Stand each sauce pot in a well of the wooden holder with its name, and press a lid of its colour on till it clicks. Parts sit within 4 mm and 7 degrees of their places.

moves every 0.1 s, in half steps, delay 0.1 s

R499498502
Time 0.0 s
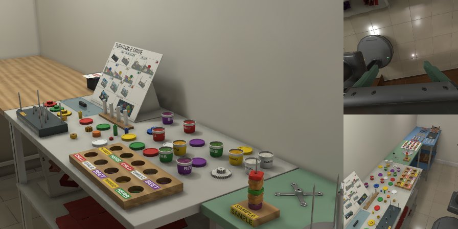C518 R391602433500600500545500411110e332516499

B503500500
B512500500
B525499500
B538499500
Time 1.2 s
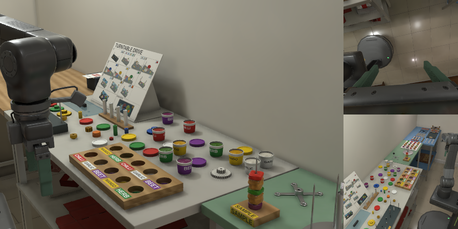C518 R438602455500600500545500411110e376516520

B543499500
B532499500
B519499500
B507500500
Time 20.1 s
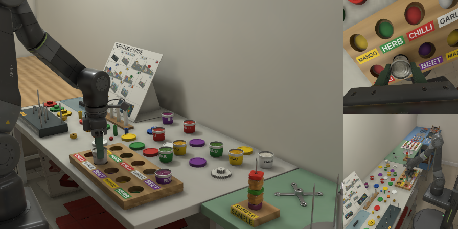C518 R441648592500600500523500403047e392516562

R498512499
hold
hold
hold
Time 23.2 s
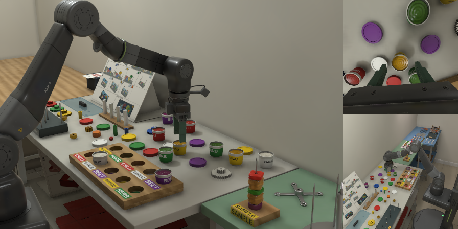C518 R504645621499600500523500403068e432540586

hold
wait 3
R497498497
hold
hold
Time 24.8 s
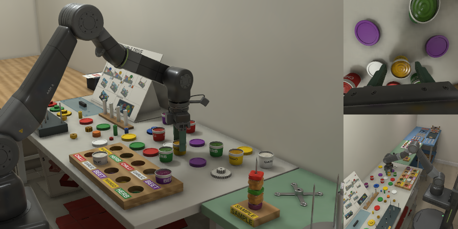C518 R504654622500600500523500403068e434543589

hold
hold
R498498499500500500477
hold
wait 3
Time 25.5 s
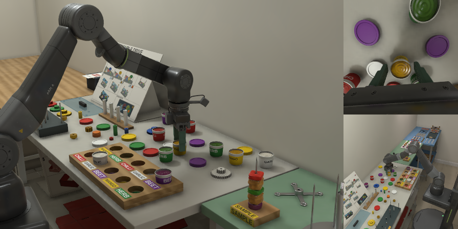C518 R504654622500600500523500403052e434543589

hold
R498486499
R498464499
R488438498
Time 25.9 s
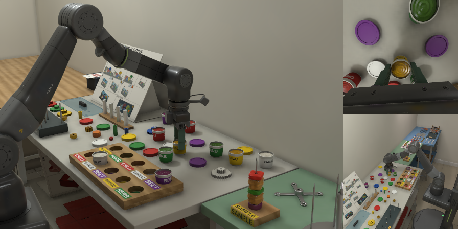C518 R504652622500600500523500403047e434542589

R470418499501498498500
R442422498498494499500
R414446497498492499500
R398472498500492500500
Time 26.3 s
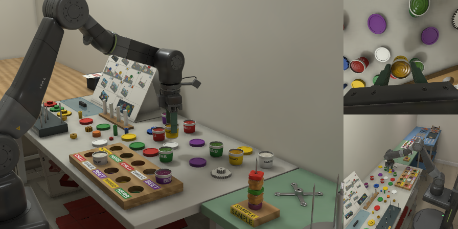C518 R495637622501600500526499403047e425534584

R392488496500492500500
R389496496499492502500
R389500496499492502500
R390504497502492501500
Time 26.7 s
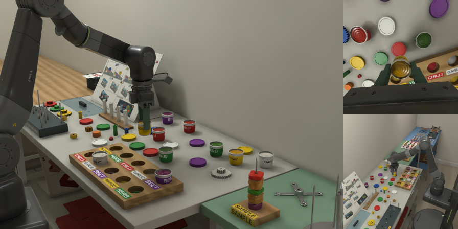C518 R472635621501600499532499405047e410525579

R394512496502492501500
R414524497500492500500
R444536498
R473532498
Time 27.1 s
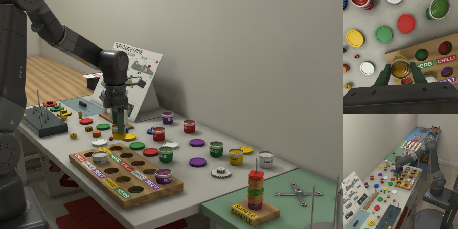C518 R452639621501600500537499407047e398521574

R491516498
R498502499502498501500
hold
hold
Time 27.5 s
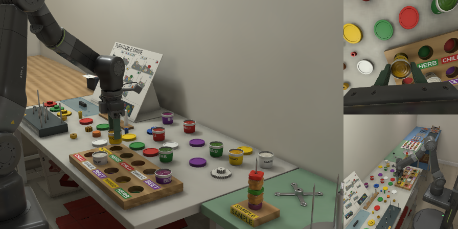C518 R450642621501600500538500407047e398521576

hold
R500516497
R498534496
R498536496
R500528497
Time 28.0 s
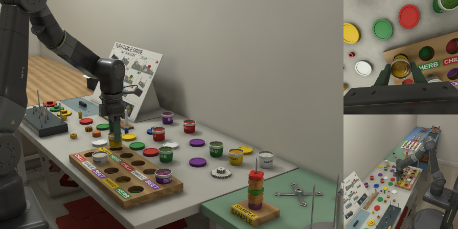C518 R450646621500600500538500407047e400522578

R500520497
R498512499
hold
hold
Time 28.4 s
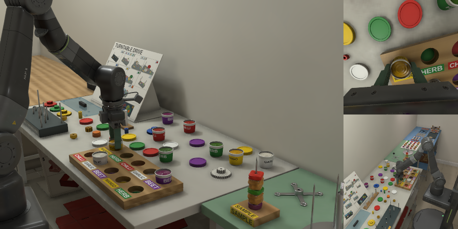C518 R450651621500600500538500407047e402523581

hold
R498500499500500500521
hold
hold
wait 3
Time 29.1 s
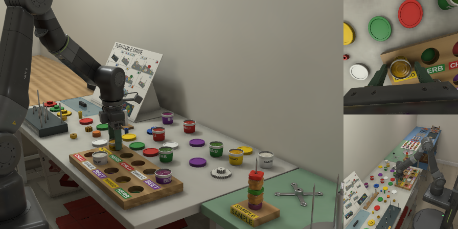C518 R450651621500600500538500407068e402523581

R501486498
R503466500
R516454516500494500500
R541458539500482500500
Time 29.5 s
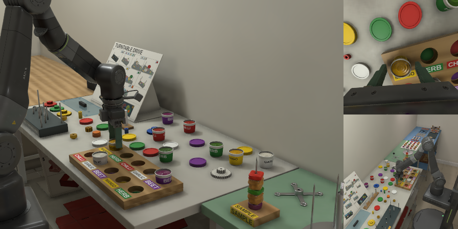C518 R450648621500600500538500407068e401523579

R564472561500474500500
R573488571500470500500
R576498574500468500500
R576500574500468500500
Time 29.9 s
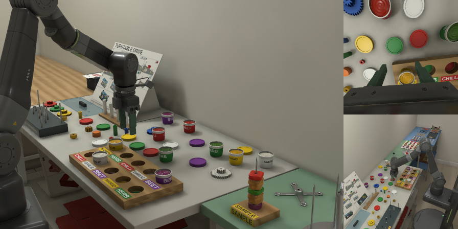C518 R462641633500600500553500415068e406526584

R575500573500468500500
R573502571500470500500
R562510560500474500500
R545518543501480498500
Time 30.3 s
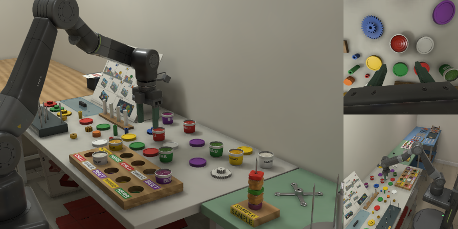C518 R478642649499600499572500430068e417537597

R525516526501488498500
hold
R500500500
hold
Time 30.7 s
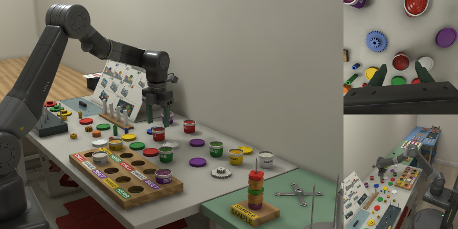C518 R485645656500600499578500438068e422544602

hold
hold
R500498497
hold
hold
R500498497
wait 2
R500516497502498501500
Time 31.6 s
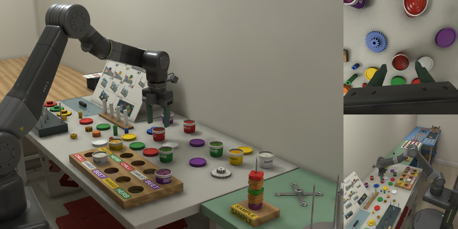C518 R485645655500600499578500438068e422544602

R500532497
R500536497501498498500
R498528499
R498518499
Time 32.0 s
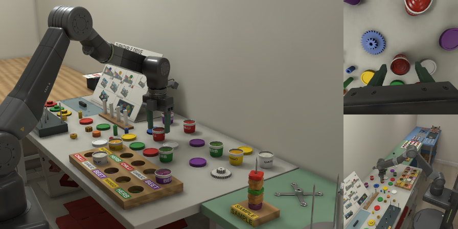C518 R485651655500600500579500439068e424545604

R500512497
hold
hold
hold
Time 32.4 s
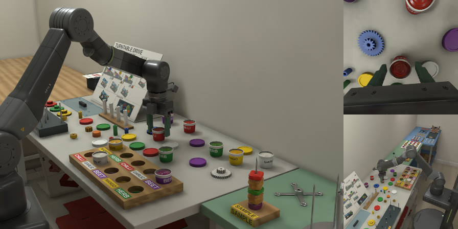C518 R485654655500600500579500439068e424546605

R498498499500500500477
hold
hold
hold
hold
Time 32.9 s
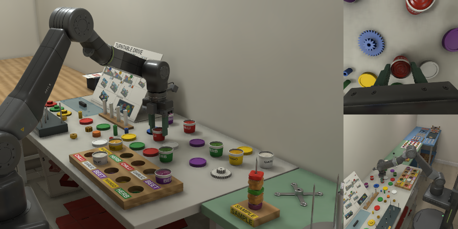C518 R485654655500600500579500439047e424546605

hold
R500486497
R500466497
R494442492
R481422482502496501500
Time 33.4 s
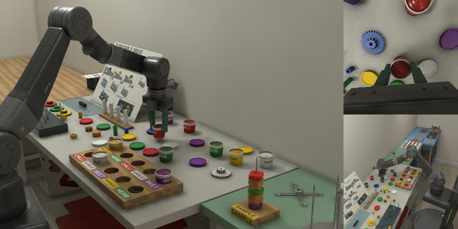C518 R485649655500600500579500439047e423545604

R463424467502494501500
R443442450500492500500
R427466437500490500500
R423484430500488500500
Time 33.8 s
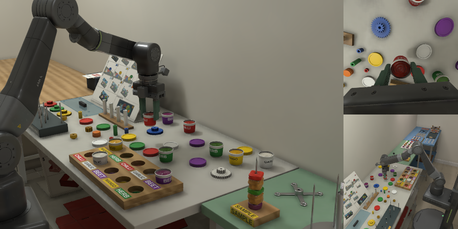C518 R476636647500600501582500443047e415535595

R421494429499488502500
R420498431499490502500
R420498431500490500500
R420498428500490500500
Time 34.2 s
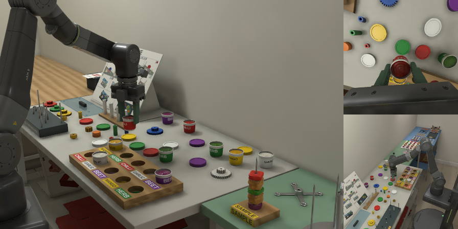C518 R459635633500600500586500449047e404525582

R420498428500490500500
R420498431499490502500
R421504432499488502500
R426512436500488500500
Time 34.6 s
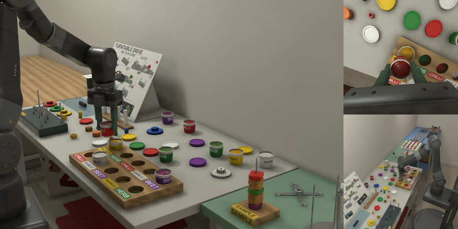C518 R442635618500600500590500456047e392518569

R440524447500492500500
R463534467499494502500
R483532483
R494516495
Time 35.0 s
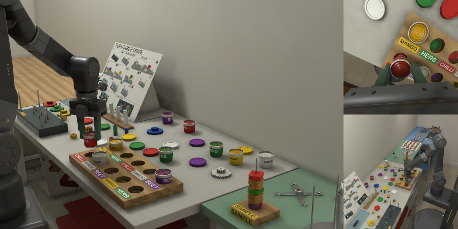C518 R431641608500600500593500462047e386516561

hold
hold
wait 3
R500502500
hold
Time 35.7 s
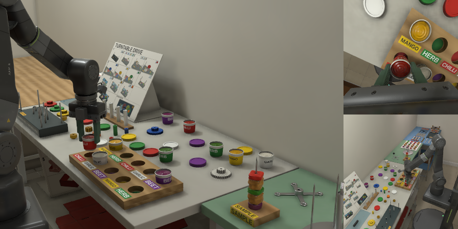C518 R430642608499600500593500462047e387516562

R500500500
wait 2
R500516497
R501532496
R503536497
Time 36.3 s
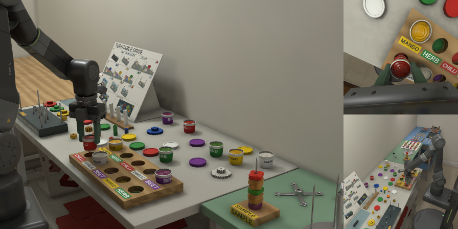C518 R430643608500600500593500462047e387516564

R501528498501500498500
R498520499
R498512499
hold
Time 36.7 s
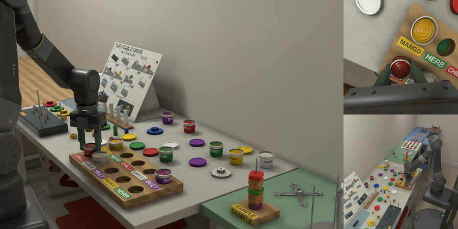C518 R431650608500600500593500462047e390518569

hold
hold
R498500499500500500521
hold
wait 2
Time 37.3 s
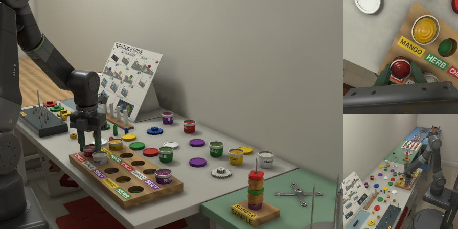C518 R430651608500600500593500462047e391518570

hold
hold
R501486498
R501464498
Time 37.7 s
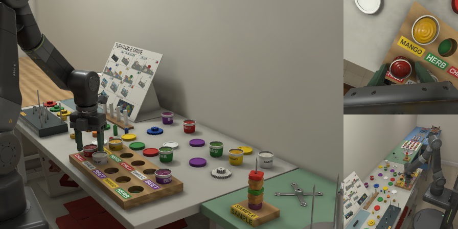C518 R430651608500600500593500462068e391518570

R515448510
R538440529
R563450550
R578474562
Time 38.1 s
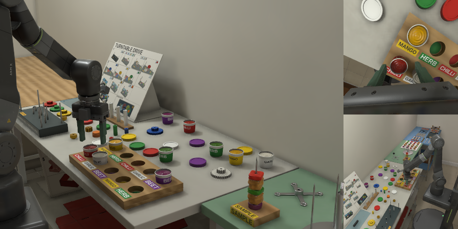C518 R434641611500600500593500462068e388516565

R584492567
R586498569
R586500569
R586500569
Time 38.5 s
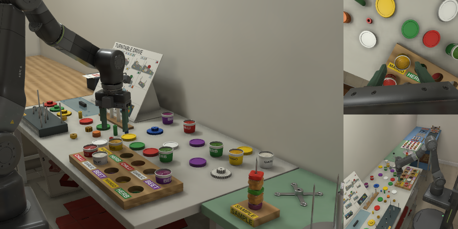C518 R452637625500600500593500462068e398521576

R586500569
R587498567
R587498567
R586498569
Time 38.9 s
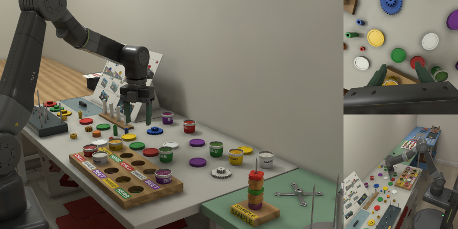C518 R471637640500600500593500462068e411530589

R586500569
R584498567
R586498566
R586498569
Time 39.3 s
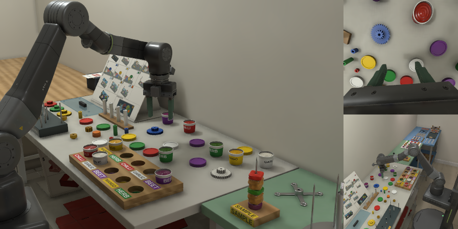C518 R489637655500600500593500462068e423543601

R584504567
R583512566
R567522553
R543534533
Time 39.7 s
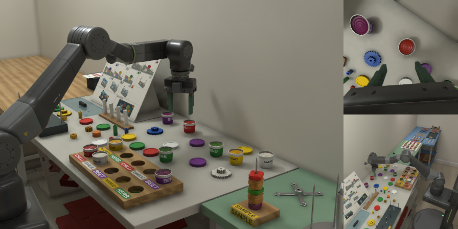C518 R508639670500600500593500462068e436565613

R520528514
R506512502
R501500498
hold
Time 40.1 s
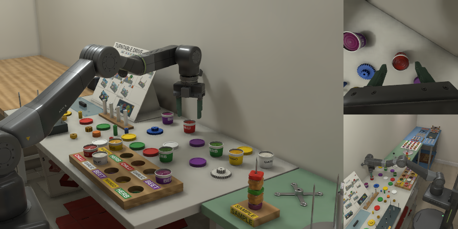C518 R514645675500600500593500462068e441577617

hold
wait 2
R497496497
hold
hold
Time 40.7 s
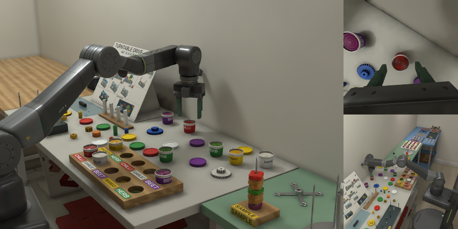C518 R514645675500600500593500462068e441577617

hold
R498516496
R498534496
R498538496
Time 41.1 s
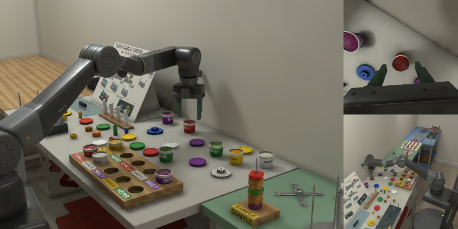C518 R514647675500600500593500462068e441577617

R500530497
R498520496
R498512496
R500504497
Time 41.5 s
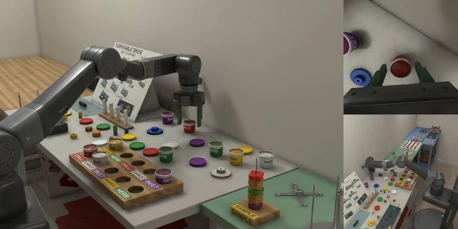C518 R514653675500600500593500462068e442578618

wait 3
R497498497500500500477
hold
hold
R500498497
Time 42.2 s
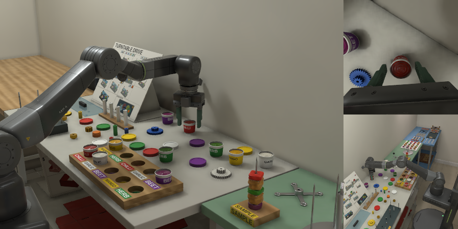C518 R514654675500600500593500462068e442578618

hold
hold
R500486497
R500466497
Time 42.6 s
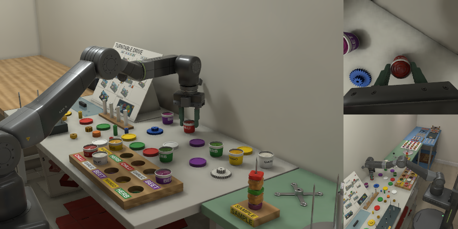C518 R514654675500600500593500462047e442578618

R495440491500502500500
R488422477500504500500
R477422455500506500500
R465440429500508500500
